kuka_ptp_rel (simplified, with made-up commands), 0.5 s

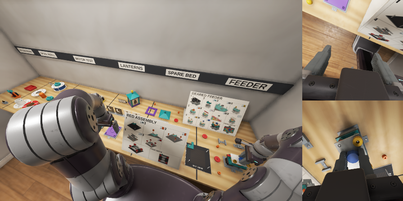R joints 39 29 26 90 -1 34 64, 376 -449 899, 0 -1 -100, -98 22 0, 28. L joints 42 -14 16 127 0 50 -30, 235 349 1071, 1 1 -100, 21 -98 -1, 94. Torso joints 705. Base. Camera 19 25 1586, 69 22 -69, 30 -95 0

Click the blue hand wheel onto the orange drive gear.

R: PTP_REL {A1 -0.03, A2 -0.86, A3 -0.34, A4 0.34, A5 -0.01, A6 0.63, A7 0.07}
R: GRIP(18.5)
L: PTP_REL {A1 0.13, A2 0.05, A3 0.08, A4 0.04, A5 0.03, A6 -0.16, A7 -0.15}
